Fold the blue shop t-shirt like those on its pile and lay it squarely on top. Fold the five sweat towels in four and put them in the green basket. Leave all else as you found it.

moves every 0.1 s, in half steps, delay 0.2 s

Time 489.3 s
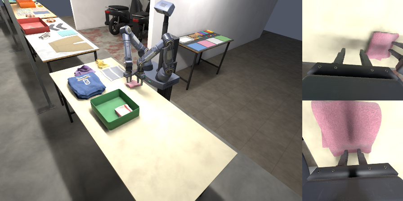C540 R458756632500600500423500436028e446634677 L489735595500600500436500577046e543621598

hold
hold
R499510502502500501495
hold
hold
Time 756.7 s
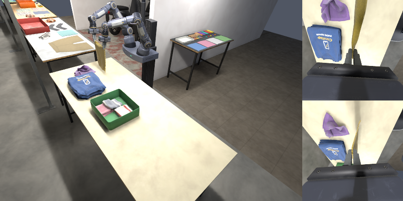C540 R355681711509592463576517562004e393605795 L390682668487599489577517562005e473607689

R483516489e480514487 L486516486
R477526484498500503500e475520483 L481524482498500503500
R477538484 L478538483
R482544488498500503500 L483544486496500505500
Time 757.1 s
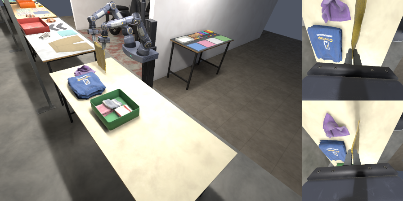C540 R354682710509593463576517562004e391606793 L388684667486598489577518562005e471608688

R495548496498502503500 L495548496
R513548510 L511548509
R527540524500500503500 L528542520
R535532530 L537534527
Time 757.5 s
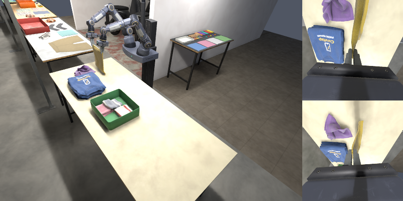C540 R349692707507592461576520561004e387610790 L384694664484598487576520561005e467611686

R539528531499500502500 L539528531499500502500
R539532531 L539530531
R538534530499500502500 L538532530499500502500
R536536529 L536534529
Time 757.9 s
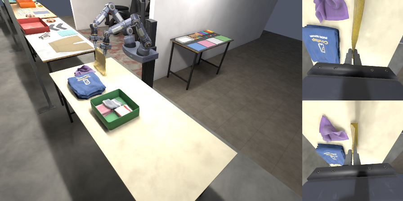C540 R356700712506592461576521561004e389608793 L390702669483598487576521561005e470609687

R536538529499500502500 L536538529499500502500
R535538527499500502500 L533538526
R533540526 L533540526499500502500
R533542526499500502500 L531542525498500503500
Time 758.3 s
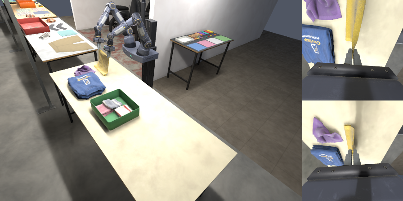C540 R363709718505592460576522561004e390606796 L398710675483598486576522561005e472607689

R533542526 L531542525
R531542525499500502500 L533542523
R531540525 L533540523499498502500
R531542525499500502500 L531542525
